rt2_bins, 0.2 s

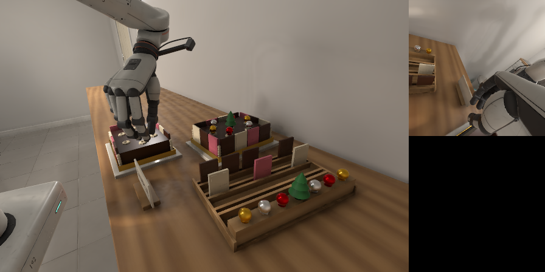R 441 108 929, -2 1 -100, -62 -78 1, 19, tips 21 46 177, 34 86 178, 9 86 178, -14 57 94, -30 55 84. Camera 438 -406 1121, 27 87 -41, 94 -33 -6

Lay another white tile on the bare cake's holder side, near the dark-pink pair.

0 147 101 127 128 129 154 220 128 128 128 128 128 128 128 128 128 128 128 128 128 128 128
